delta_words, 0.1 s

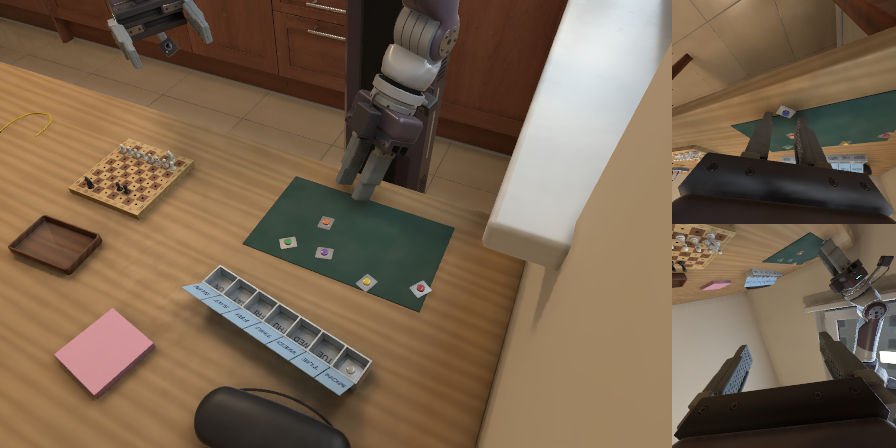R -235 331 649, 51 7 -86, 86 -9 50, 94. L 25 477 514, -38 87 -31, 54 -6 -84, 32. Camera 500, 0 74 68, 100 0 0

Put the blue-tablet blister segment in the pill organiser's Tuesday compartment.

R right 0 tipaway 0 L down 2 tipaway 0
